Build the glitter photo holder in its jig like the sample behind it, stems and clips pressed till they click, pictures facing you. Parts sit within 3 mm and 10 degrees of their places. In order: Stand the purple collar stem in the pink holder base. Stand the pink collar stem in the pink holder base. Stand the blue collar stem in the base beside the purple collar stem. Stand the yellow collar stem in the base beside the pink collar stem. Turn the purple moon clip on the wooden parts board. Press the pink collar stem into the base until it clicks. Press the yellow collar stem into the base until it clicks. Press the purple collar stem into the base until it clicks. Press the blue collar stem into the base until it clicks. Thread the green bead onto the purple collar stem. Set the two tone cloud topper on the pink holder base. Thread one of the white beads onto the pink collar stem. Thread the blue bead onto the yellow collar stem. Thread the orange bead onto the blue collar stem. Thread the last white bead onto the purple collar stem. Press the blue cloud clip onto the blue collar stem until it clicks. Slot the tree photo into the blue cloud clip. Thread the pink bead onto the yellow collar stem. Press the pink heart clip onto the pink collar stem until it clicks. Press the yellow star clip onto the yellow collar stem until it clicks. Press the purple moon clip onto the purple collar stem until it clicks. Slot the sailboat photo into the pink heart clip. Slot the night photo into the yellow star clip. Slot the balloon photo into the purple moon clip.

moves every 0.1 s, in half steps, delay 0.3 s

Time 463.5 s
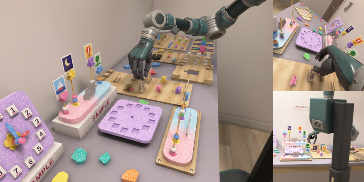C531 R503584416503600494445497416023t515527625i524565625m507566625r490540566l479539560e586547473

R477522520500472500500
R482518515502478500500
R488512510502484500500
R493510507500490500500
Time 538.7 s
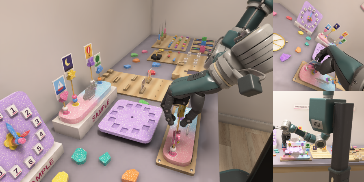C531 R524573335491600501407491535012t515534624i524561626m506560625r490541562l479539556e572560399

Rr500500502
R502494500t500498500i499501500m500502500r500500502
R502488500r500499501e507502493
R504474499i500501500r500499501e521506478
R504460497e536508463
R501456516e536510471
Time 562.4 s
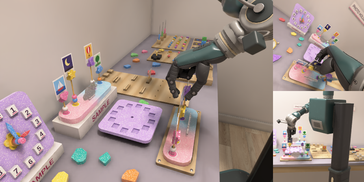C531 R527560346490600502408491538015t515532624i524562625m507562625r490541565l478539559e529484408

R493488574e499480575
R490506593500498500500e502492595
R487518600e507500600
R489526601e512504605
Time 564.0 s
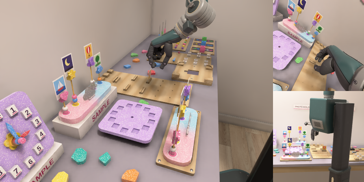C531 R517570413492600502406492534016t515531624i524562625m507562625r490540566l478540559e553488478

R491534585
R492528568
R495526552502500500500
R494518538
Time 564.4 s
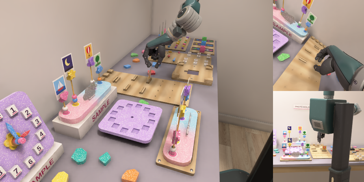C531 R514578433493600501406493533016t515531624i524562625m507562625r490540566l478540559e571492492

R498514525
R501512516
R501508508
hold
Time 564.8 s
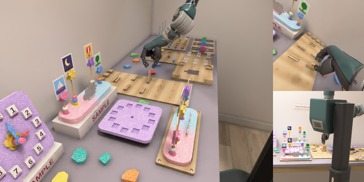C531 R513584445493600502406493532016t515531624i524562625m507562625r490540566l478540559e579493496

R502498500
hold
hold
hold
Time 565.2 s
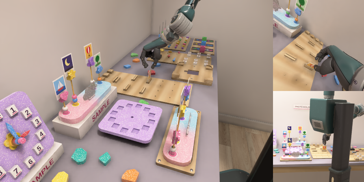C531 R512586448493600502406493532016t515531624i524562625m507562625r490540566l478540559e579493496

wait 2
R502510498500498500500
R504520497
R504528497
R504528497
R502522498
R502512498
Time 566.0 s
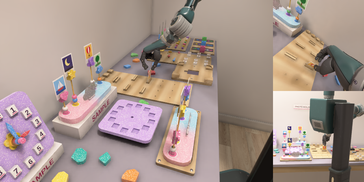C531 R512588448493600502405493532016t515531624i524562625m507562625r490540566l478540559e578493495

R502504500
hold
hold
Rt500503500i500498500m500497500
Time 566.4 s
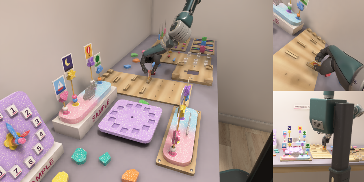C531 R512593447493600501405493532016t515531624i524562625m507562625r490540566l478540559e576495494

Rt500505500i500495500m500495500
Rm500495500
Rt500505500i500495500m500494500
Rt500504500i500495500m500494500
Rt500504500i500495500m500494500
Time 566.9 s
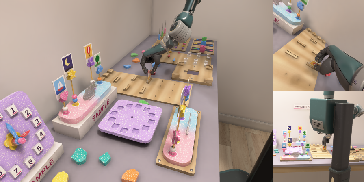C531 R512593447493600501405493532011t515534624i524560625m507559626r490540566l478540559e576495494

Rt500505500i500495500
Rt500502499i499499500m499498499
Rt501506498i499498499m499497498r500500499l501500499
Rt501509496i499497498m499495497r500500497l501500497
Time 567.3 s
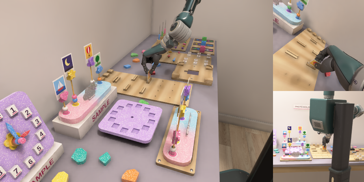C531 R512593447493600501405493532000t515538625i524554626m507553626r490540566l478540559e576495494

hold
R504498497t501509497m500494497r500500497
R504490497i499497499r500500497l500500498
R502480498l501500498
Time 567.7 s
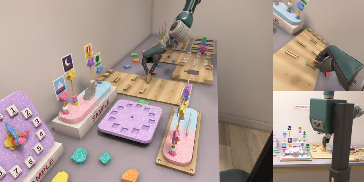C531 R512593447493600501405493532000t515539624i523553625m506552626r490541565l479540559e576495494

R502464500r500500497l500501498
R503450495l500501498
R511448472500502500500m499495498r500501497l500500498
R521452444500502500500l500501498
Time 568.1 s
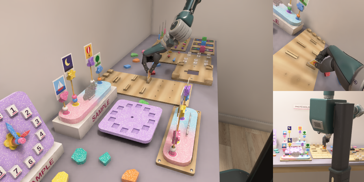C531 R512592447493600502405493532000t515540624i524553625m507552626r490540561l479540555e577494495

R525456423500502500500
R527458412500502500500r499501499l500501499
R531458409500504502500
R533458409
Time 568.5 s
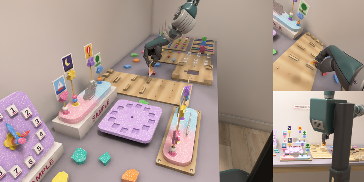C531 R514581442493600501406493533000t515540624i523553625m507551626r490541558l479540552e579493496

R533460409500502500500r500501499l500500499
R530462407500502500500e420498437
R532462407500504500500
R532462407
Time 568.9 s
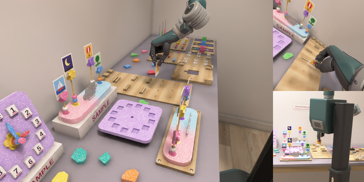C531 R519573426492600502406492534000t515540624i523553625m506551626r490542557l478541552e567494489

R532464407500504500500
R532464407
R532466407502502500500e435502394
R531468411502502500500e440476389
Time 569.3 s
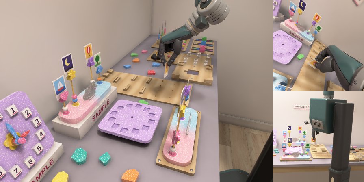C531 R526564405492600502407492537000t515540624i523553625m506551626r490543556l478541551e549494474

R527472422500502502500e453456393
R521478437500502502500e466448411
R516486454500502500500
R514492465t500508497m499495497e489458447
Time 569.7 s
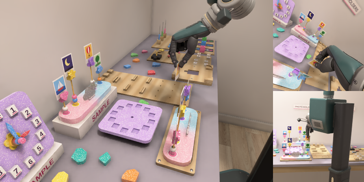C531 R533557386492600503408492538000t515540624i523553625m506551626r490543556l478541551e535494451

R510498476e493462461
R507498483e497470472
R506500491
hold
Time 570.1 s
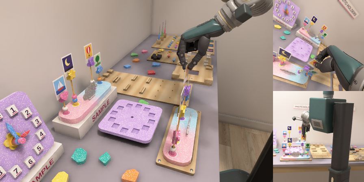C531 R536554375491600503409491540000t515540624i523553625m506551626r490543556l478541551e530486435

hold
hold
hold
hold
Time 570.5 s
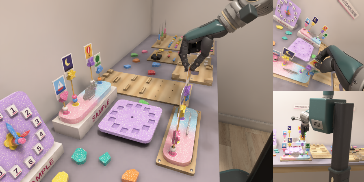C531 R537554373491600503409491540000t515540624i523553625m506551625r490543556l478541551e529482431

hold
R502510498500494500500
R502520498500490500500
R504518497500492500500
R504510497
R502504498
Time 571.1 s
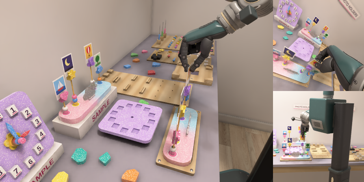C531 R537555373491600502408491537000t514540624i523553625m506551625r490543556l478541551e529482431

R502504498
R502508500t499508498
R504512499
R504514499
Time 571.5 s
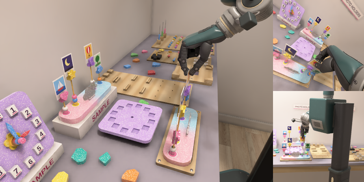C531 R537558373491600502407491535000t514540624i523553625m506551625r490543556l478541551e529484431

R502512498
R502508498
hold
hold
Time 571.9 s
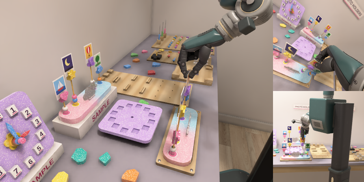C531 R537560373492600502407491535000t514540624i523553625m506551625r490543556l478541551e529485431

Rt500506498i500498500m500496499
Rt500502500i500499500m500499500
Rt500499500i500501500m500501500
Rt500499500
Rt500498499i500502499m500502499
